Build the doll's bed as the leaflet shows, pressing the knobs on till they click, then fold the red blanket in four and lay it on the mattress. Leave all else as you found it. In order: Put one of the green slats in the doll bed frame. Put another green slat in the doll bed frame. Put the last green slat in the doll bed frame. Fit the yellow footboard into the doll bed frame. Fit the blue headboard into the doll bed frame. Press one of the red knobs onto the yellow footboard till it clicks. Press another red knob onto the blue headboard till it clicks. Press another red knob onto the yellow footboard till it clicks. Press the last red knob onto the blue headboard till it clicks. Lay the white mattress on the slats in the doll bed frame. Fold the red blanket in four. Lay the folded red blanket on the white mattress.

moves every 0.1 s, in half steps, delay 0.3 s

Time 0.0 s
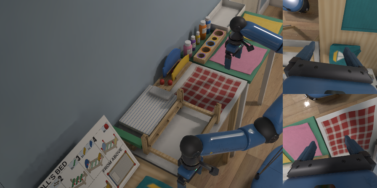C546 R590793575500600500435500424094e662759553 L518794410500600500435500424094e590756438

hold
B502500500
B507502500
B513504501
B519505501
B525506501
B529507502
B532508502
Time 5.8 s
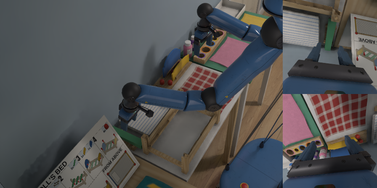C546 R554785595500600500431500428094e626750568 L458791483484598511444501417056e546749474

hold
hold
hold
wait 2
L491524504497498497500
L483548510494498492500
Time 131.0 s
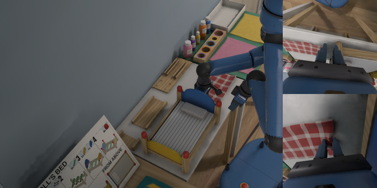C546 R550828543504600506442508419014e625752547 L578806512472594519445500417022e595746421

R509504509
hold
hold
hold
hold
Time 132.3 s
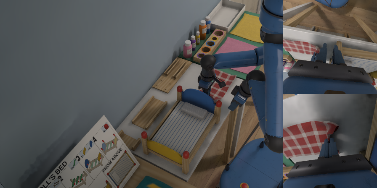C546 R555821549501600502441503419006e633756550 L578806512472594519445500417022e595746421

R543456559478500515500
R545474565475500518500
R546498567472500520500
R547516564469500523500
R543528559471500522500
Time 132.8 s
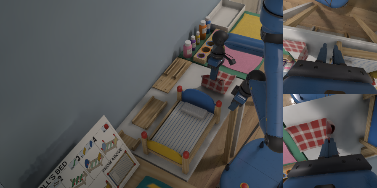C546 R565806563489598485442481420005e647760556 L578806512472594519445500417022e595746421

R539534555475500518500
R533536548481500516500
R530538541484500512500
R528538538485500511500
R527538538485502511500
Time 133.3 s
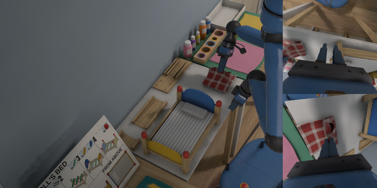C546 R577812580471587459449450430005e659762559 L578806512472594519445500417022e595746421

R526536537485502511500
R523530531489500510517
R515518517494500505500
hold
hold
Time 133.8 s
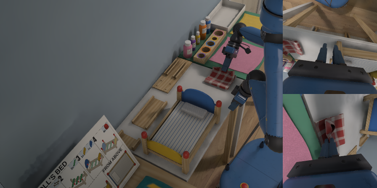C546 R585822591461576447456435439005e660762563 L578806512472594519445500417022e595746421

R500498500
hold
hold
hold
hold
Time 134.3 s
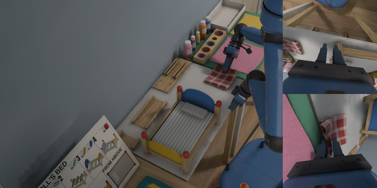C546 R586823592460574446456433440022e659762564 L578806512472594519445500417022e595746421

R508482512 L497494528497502495522
R518466525 L493490561494502492500
R523460531502500499500 L488498594490502487500
R521462532505498496500 L487506619488502484500
R518472529517498485500 L484510628487502482500
R515482524533498476500 L482514627487504482500
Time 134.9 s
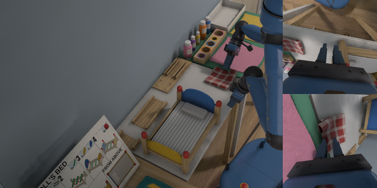C546 R588819595460574446456433440022e660762565 L578805518475595517444500417022e599751429

R515484517539496471500 L482516623488504484500
R515482517541496470500 L484514618488502484500
R517480518541498470500 L488510598491502485500
R518478520542498472500 L492508574493502490500
R515480517535498475500 L496504539
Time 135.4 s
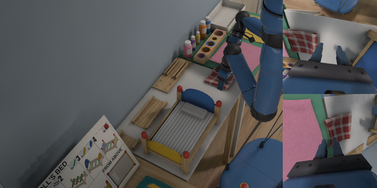C546 R593812603474590464449456426022e660762563 L573809553492599506442500419044e596763472

R510482513527498481500
R505488506517498490500 L501500497502500499500
hold
hold
hold
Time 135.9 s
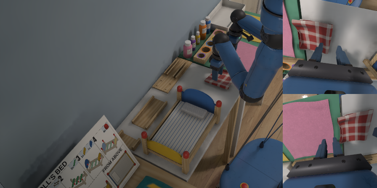C546 R597807608498600498444497417022e660762560 L571811569500600500441499419044e590761492

hold
hold
hold
L503522505505498496500
R500500500 L505546511512498492500
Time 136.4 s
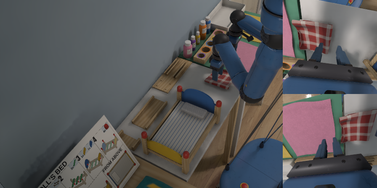C546 R597806608500600500445500417022e660762560 L571811569500600500441500419044e591761492

L506554513514500491500
L506552513513500490500
L502540510510500493500
L500526504
L501520502502500499500
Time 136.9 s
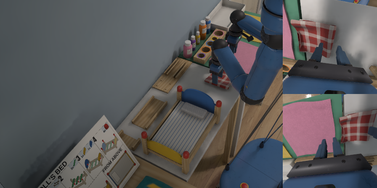C546 R597806608500600500445500417022e660762560 L572819571505600507442508419044e591762490

L501516502
L500510500
hold
hold
hold
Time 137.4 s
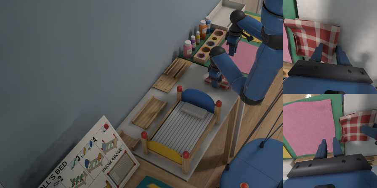C546 R597806608500600500445500417022e660762560 L572827573508599511442514420044e590762490

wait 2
L500504500500500500489
L503504505
L506504508500500500478
L508504512502500499500
L511504515502500499467
L510502513
